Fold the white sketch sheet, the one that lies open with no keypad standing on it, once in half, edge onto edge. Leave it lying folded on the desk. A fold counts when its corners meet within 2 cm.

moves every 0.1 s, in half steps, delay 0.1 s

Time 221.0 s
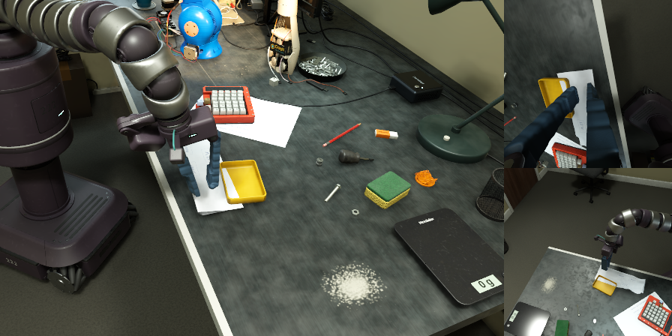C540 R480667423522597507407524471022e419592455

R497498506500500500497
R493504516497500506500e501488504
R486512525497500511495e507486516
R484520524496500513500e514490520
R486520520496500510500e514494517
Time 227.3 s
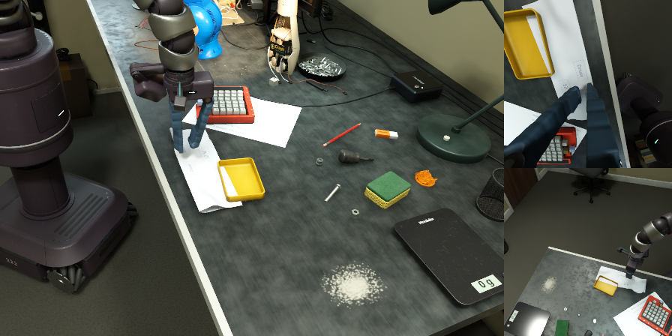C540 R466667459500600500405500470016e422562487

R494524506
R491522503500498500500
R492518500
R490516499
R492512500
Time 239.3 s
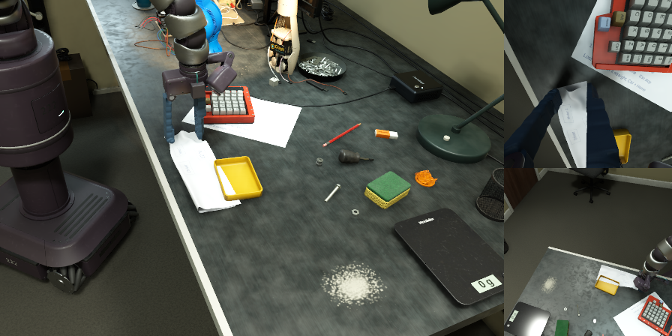C540 R472676484503600501593496536062e425567506

R497496500
R497490500
R500480500
R503472503500500500511
R507466507501500499500
R513462510500500497524
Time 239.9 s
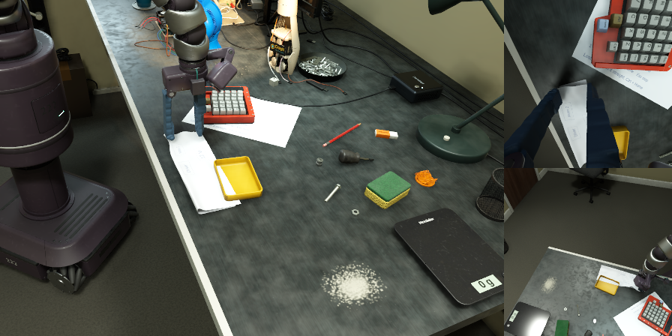C540 R473672484503600501593496536071e424564506

R520458514501500496500
R524462519503500494518
R524470519504500493500
R521480516504500493500
R511490509
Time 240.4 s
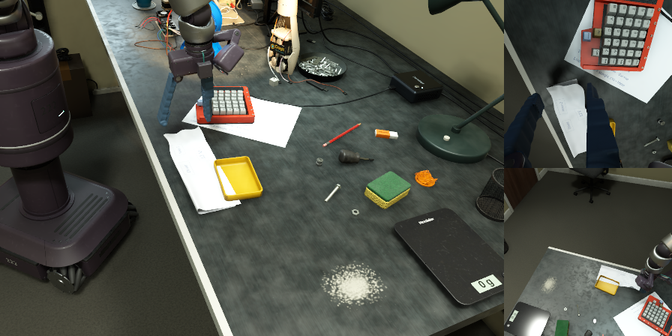C540 R478664488508600503593492536101e423560507

hold
hold
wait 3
R497498500
hold
hold
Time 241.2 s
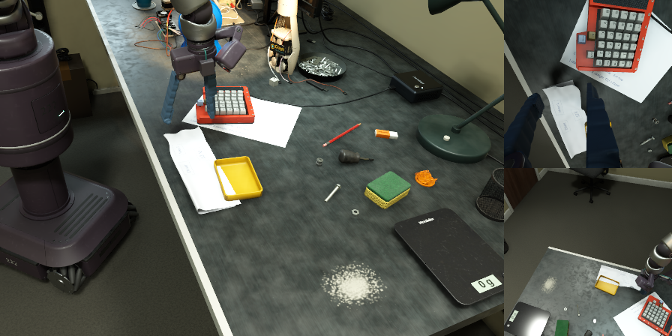C540 R480663489510599504593490536101e423559507

hold
R483498503497496506483
R465500507494490511460
R452502511493486516461
R446508511491484517468
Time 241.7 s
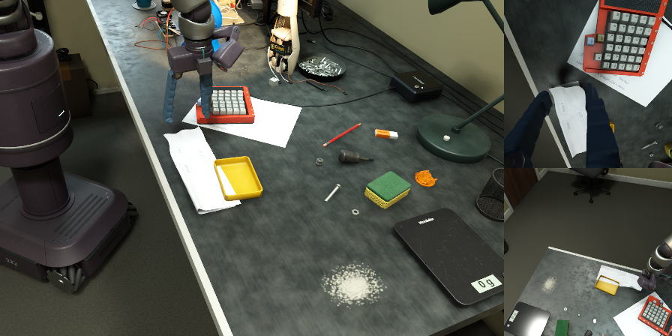C540 R473663490502600501591497542064e423559511

R455520508491484517500
R467528507493486516500
R482534504493490516500
R491532503493494513500
R496530501496498510500e514540489
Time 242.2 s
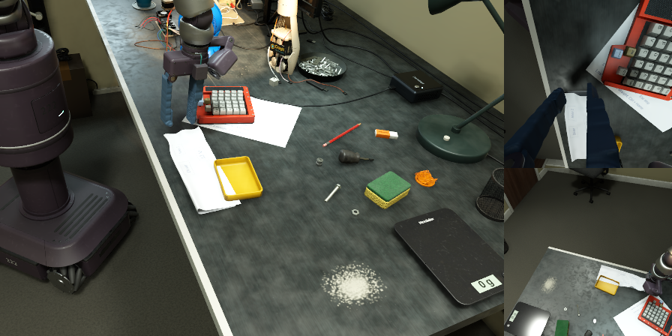C540 R466672491489599493585513552052e426565515

R496524501497500506500e510534487
R497520500
R500514500
R500508503504500493500
R499508501507500487497
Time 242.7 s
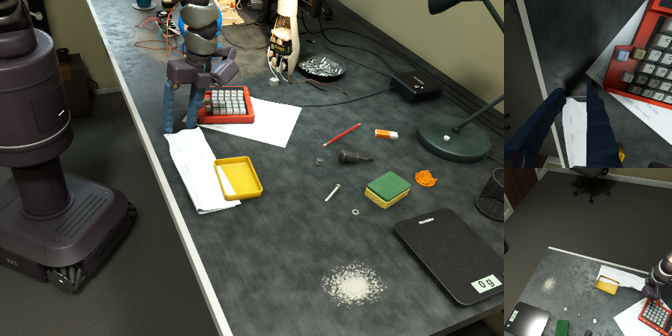C540 R466676491487599492584516552052e428570514

R499506501510500485497
R500506500510500485500
R499506501507500487500
R499506501507500490500
hold
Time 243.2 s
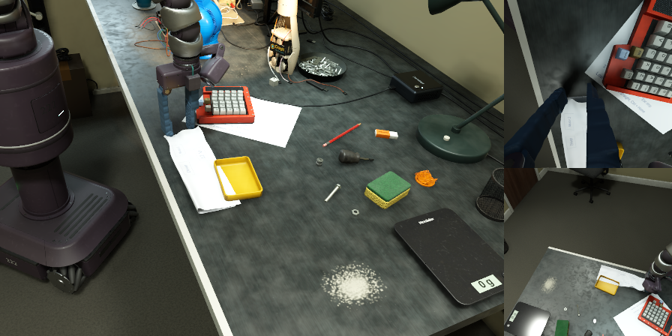C540 R466676491501600500585499552049e423565515

R496506501501500499500
hold
hold
R497504500501500501503
R497504500501500501505
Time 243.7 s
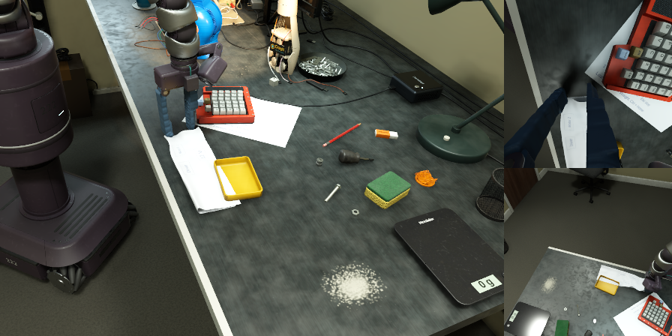C540 R466676491503600501585497552049e422564515

hold
R496506501500502500504
hold
R496504501501500501500
hold
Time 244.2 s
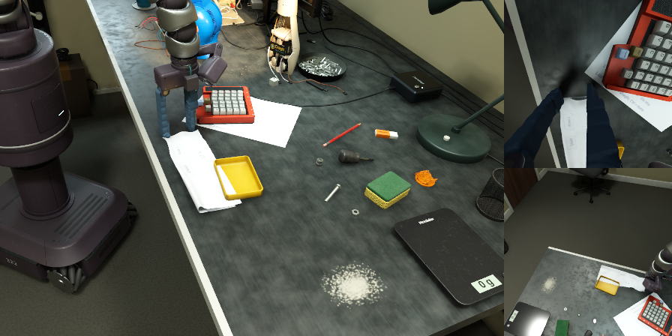C540 R466676491503600501585497552057e422564515

hold
hold
R496506501501500499500
R496506501503500497503
hold
R496506501503500500504
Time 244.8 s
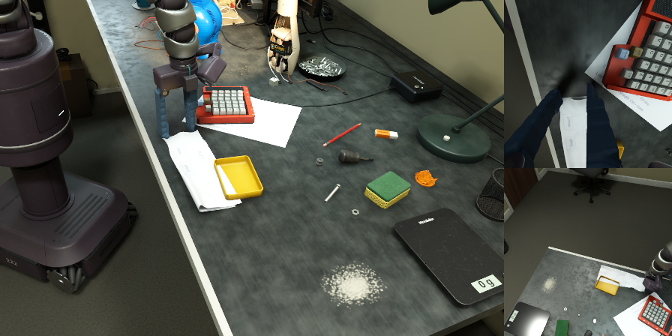C540 R466676491504600502585496552060e422563515

hold
R496506501503500500504
hold
hold
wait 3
R496506501499502504503
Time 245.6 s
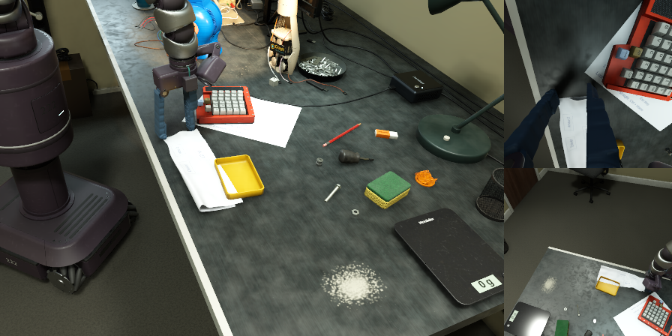C540 R466676491505600502585495552067e422563515

R496506501496502510505
R497506503493500516500
R496502501491500520500
R496492501494500514500
R497478500
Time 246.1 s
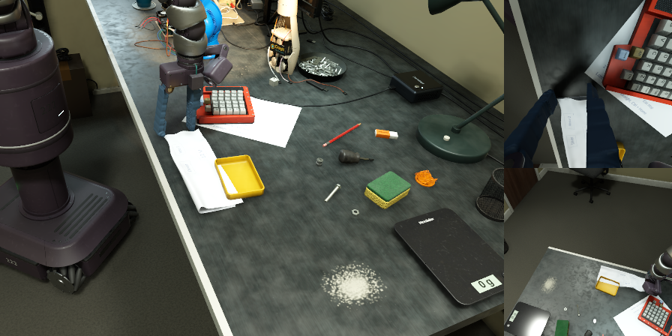C540 R466676491494600496585507552072e425567515

R496464501503500497500
R503456503506502492513
R510452501507508487500
R521452499510512485528
R538466496510514485500
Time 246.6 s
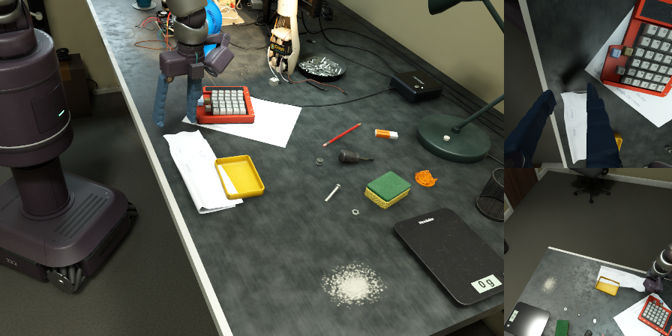C540 R467668491498600498587503550082e422560516

R550478493509516486508
R547488496504514490500
R533494496501510493500
R517496497
hold
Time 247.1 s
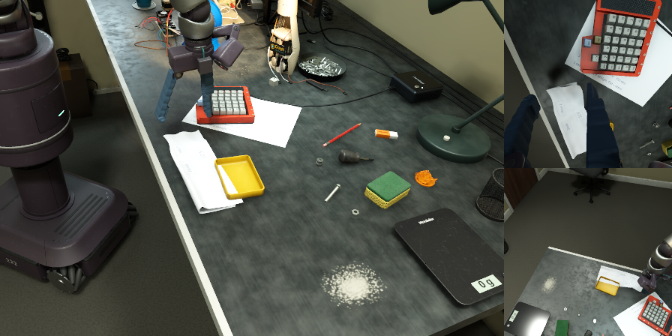C540 R478663490508600504592491538108e423559509

R499496501500500497500
hold
hold
R506496477501500499500
R512496452501500496494
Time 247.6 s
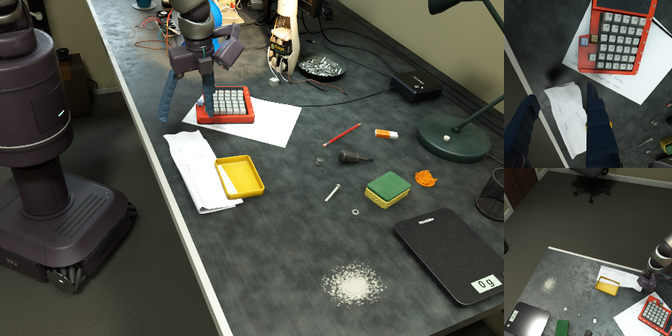C540 R479663490510599504592489538108e422559509

R519498425503502494500
R526498410503502494495
R528498400503502492500e494550394
R525502400501502490500
R523504410503502492500
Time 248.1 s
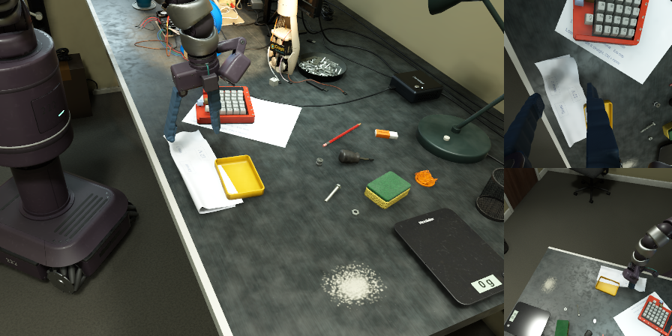C540 R485662470514599506592485536100e422567487

R522508420501500493500
R523510421501500493500e513564439
R520510427501500493497e522558453
R517518441e524560473
R513522462e526566489
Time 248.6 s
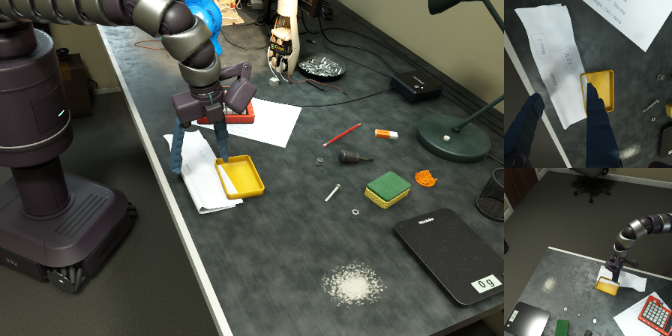C540 R492665445520598509591478535097e426588465

R510524476497500497500e523558495
R504526490e511530500
R501522499e507506504
R501514504e508490509
R500506503497500500497e508490509
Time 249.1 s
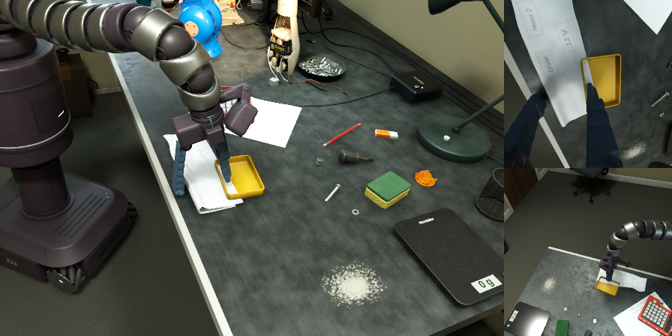C540 R493672439521597509591477535097e428596464

Re507500504
R500498503499502501494
Re507512504
hold
hold
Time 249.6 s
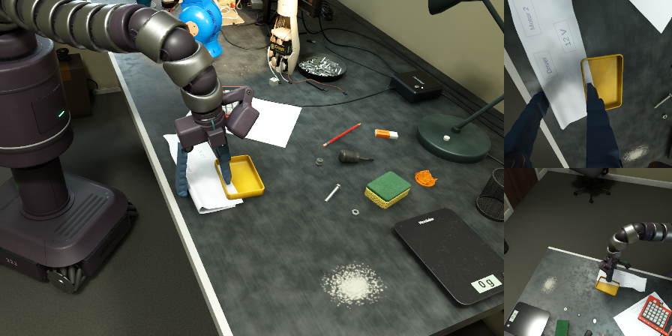C540 R493673440520598508591479535091e430596466

hold
hold
R499496501500500500497
R499496501500500500493
R497498503
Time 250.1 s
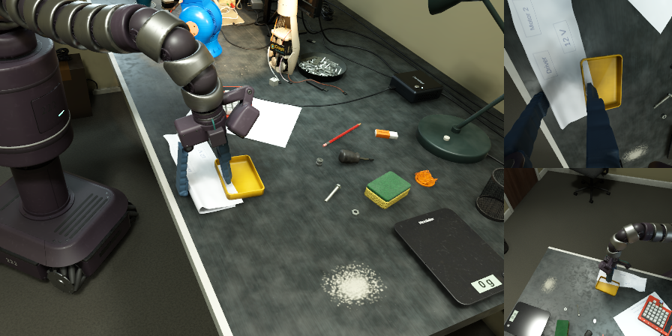C540 R494673439520598508591479535085e430597466

Re501512501
hold
hold
hold
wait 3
Re499484504
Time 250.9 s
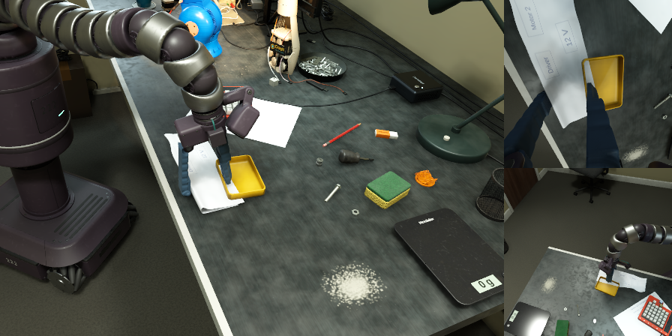C540 R494673440520598508591479535084e431600466

R499496504
hold
hold
hold
hold
R500496503500500497506
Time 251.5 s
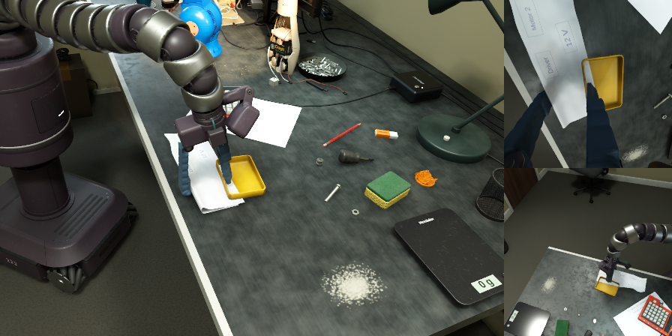C540 R494673440520598508591479535084e431597467

R500492503
R497488503501500496505
R500474506501500493500
R499460510501498493500
R501460513499494493500
